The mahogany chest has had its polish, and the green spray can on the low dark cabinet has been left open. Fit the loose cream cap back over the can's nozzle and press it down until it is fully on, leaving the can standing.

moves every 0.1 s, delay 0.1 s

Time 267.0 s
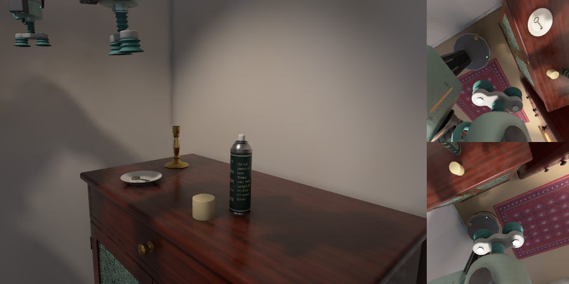C510 R470488355506600505553501415040e399428374 L397478429502600497600498498040e324425448

hold
R501504505501502499500
R502511512503506496500
R503519520505511494500
R504525527507514493500
R505529531508515492500
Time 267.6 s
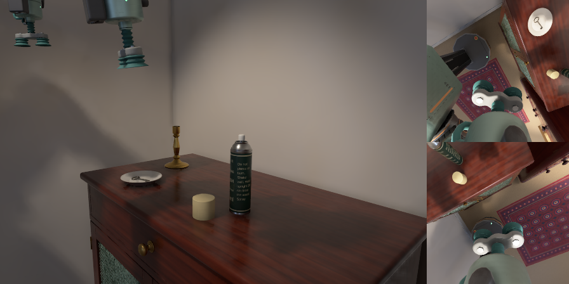C510 R471494360513599509544502410040e397429378 L397478429502600497600498498040e324425448

R505530532509516492500
R505531532510516492500
R505532532511516492500e493507516
R505532532511515493500e493504509
R505532532511515493500e495501504
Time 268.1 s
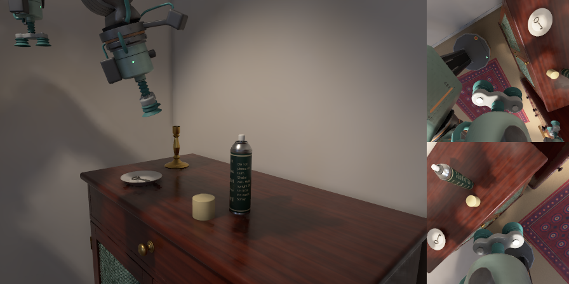C510 R474511377530593520518514403040e394434389 L397478429502600497600498498040e324425448

R505533532511515494500e499500501
R505534532511515495500e505502501
R505537534511516498500e511504500
R506539536510517502500e518505496
R506540537509517505500e524507495
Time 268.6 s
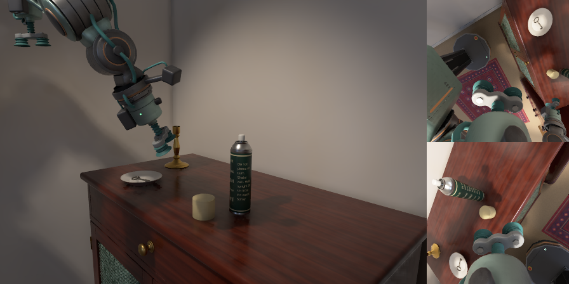C510 R477529394544586526492533406040e396435390 L397478429502600497600498498040e324425448

R505540535509517505500e523515505
R504537530508516505500e519519513
R503531525506513504500e519516507
R502519516504508502500e515508499
R500507506e507502497
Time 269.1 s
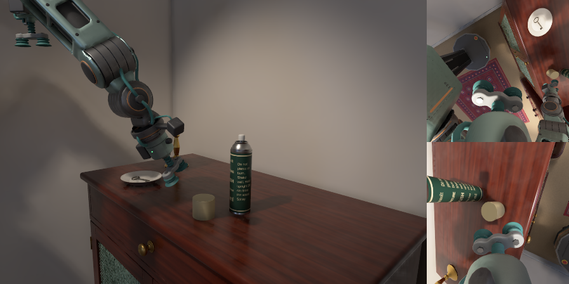C510 R480548410544586527465543417040e407442392 L397478429502600497600498498040e324425448

R499501500501501500500
hold
R500500500500500500460
R503501501498500503500
R507504502495500507500
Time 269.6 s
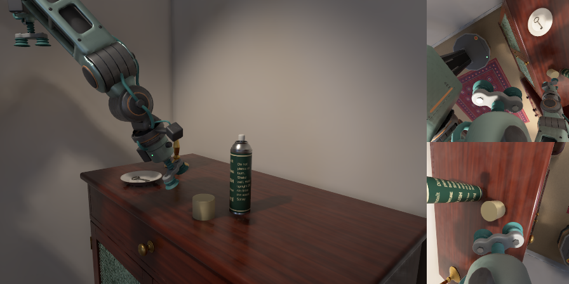C510 R480549411544586527464544418040e409443391 L397478429502600497600498498040e324425448

R512508502493500510500
R514511502492500513500
R515512503491500515500
R514512503491500515500
R512513502491500514500
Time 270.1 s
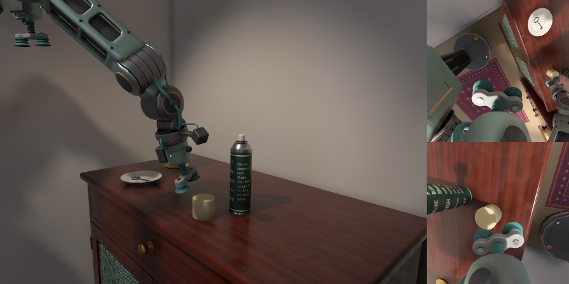C510 R486554412524596514456524413000e417449391 L397478429502600497600498498040e324425448

R510513502491499514500
R508512501492500513500
R506510500493500510500
R504511500496500506500
R502512501498500503500
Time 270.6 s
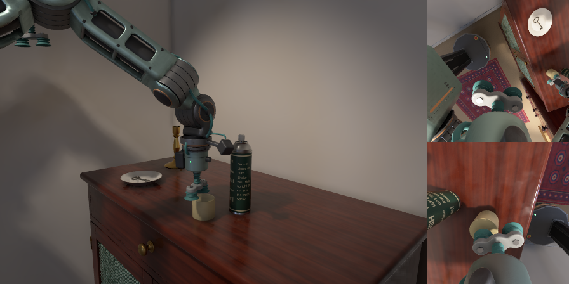C510 R491560413502600501453501411000e429460390 L397478429502600497600498498040e324425448

R501510501
hold
hold
hold
R499498499
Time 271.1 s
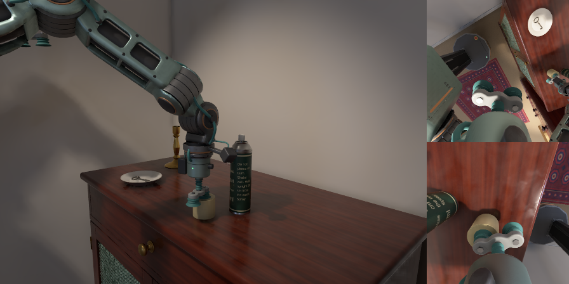C510 R492563413501600501453502412000e431464390 L397478429502600497600498498040e324425448

R499487499499500499500
R498474499500500497500
R496463498503500492500
R494459497505500488500
R494460497505500487500
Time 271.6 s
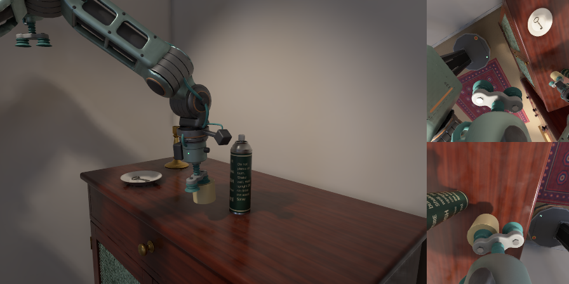C510 R491552412511599508454512412000e426455389 L397478429502600497600498498040e324425448

R496464498505500486500
R498468499506500486500
R500470498506501486500
R503467499504501489500
R506463501502501493500
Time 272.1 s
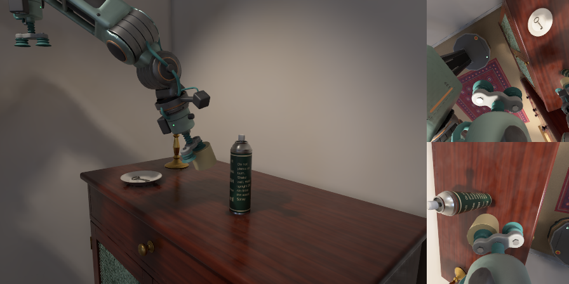C510 R489534411538590522461537416000e410440387 L397478429502600497600498498040e324425448

R513460504499501500500
R519462506495501506500
R522471508492501511500
R523481508489500515500
R524488509488500518500
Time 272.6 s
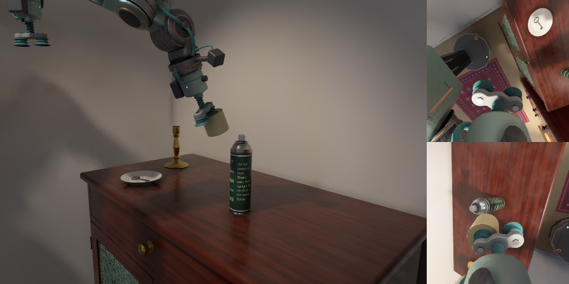C510 R497515414534592519459533415000e409437382 L397478429502600497600498498040e324425448

R525492509488501518500
R526496509488501517500
R526499508488500516500
R522501506490500513500
R517502504492501510500
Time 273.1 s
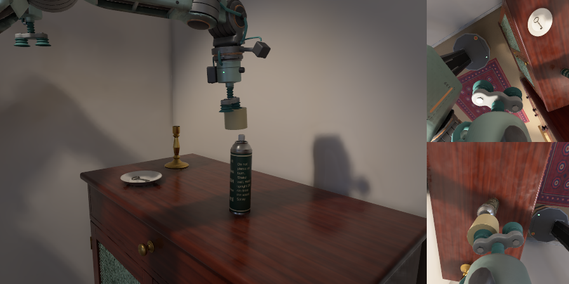C510 R511512419506600503454505412000e434456377 L397478429502600497600498498040e324425448

hold
R500501500
hold
hold
hold
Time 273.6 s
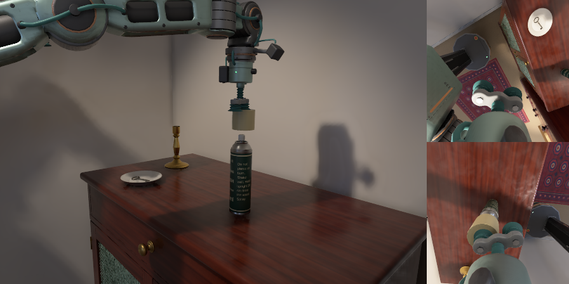C510 R514512420500600500453500412000e443473378 L397478429502600497600498498040e324425448

hold
R498503499
hold
hold
hold
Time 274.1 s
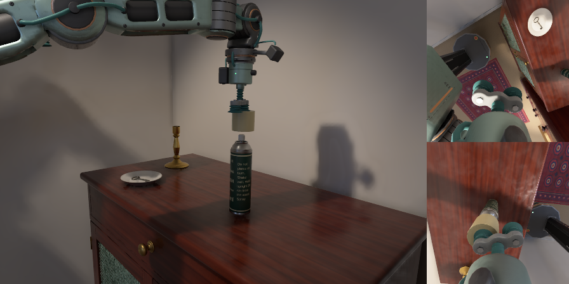C510 R514513420500600500453500412000e443472378 L397478429502600497600498498040e324425448

hold
R499502499
R499504500
R498507501
R497512501
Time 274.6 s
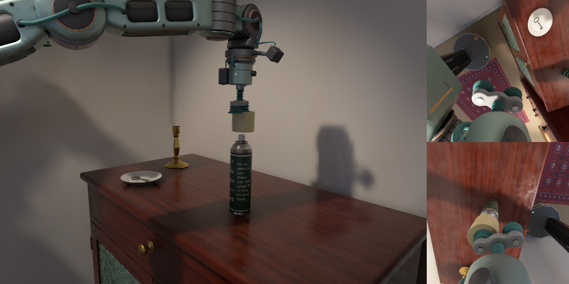C510 R514514420500600500453500412000e443472378 L397478429502600497600498498040e324425448

R497519500
R498521499
R498519499
R499515499500499500500
R499511500
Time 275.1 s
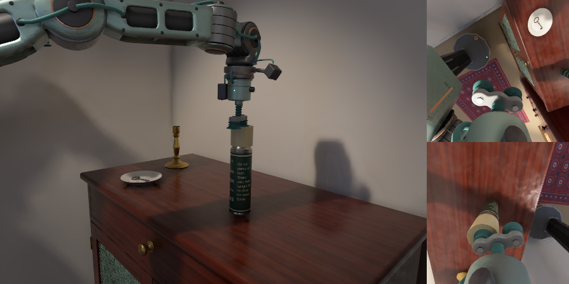C510 R514523421500600500453500412000e442472379 L397478429502600497600498498040e324425448

R498508499
R498509499
R499512499
R499515499
R499516500
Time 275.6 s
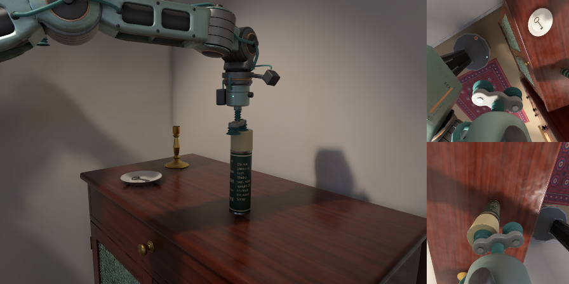C510 R513525421503600503454504411000e442470379 L396478428502600497600497498040e324425448

hold
R501515501
hold
hold
R500509501
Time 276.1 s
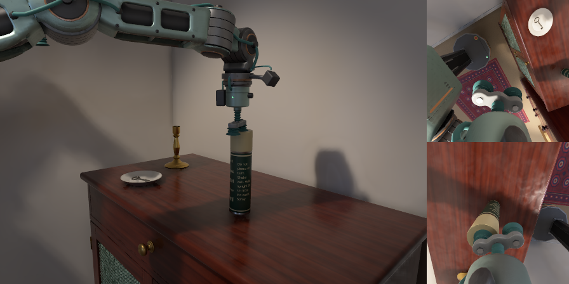C510 R513525420503600503454504412000e442470378 L396478428502600497600497498040e324425448

R500503501
R500500501
R500499501
R499498500
hold
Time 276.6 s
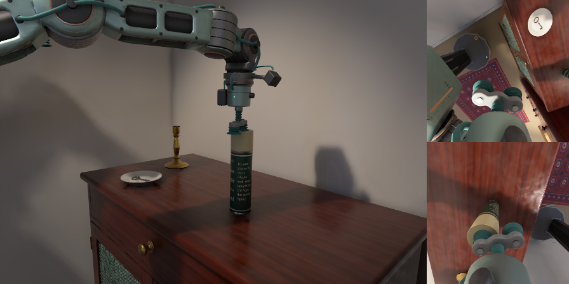C510 R514525421501600502454502411000e442471379 L397478429502600497600498498040e324425448

hold
hold
R498502499
R498504499
hold
hold
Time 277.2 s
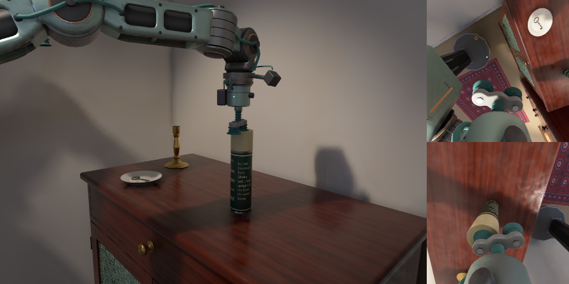C510 R513525421502600502454503411000e442470379 L397478429502600497600498498040e324425448

hold
R500503500497500502530
R499502499
R499500499 L500500500
R498497499
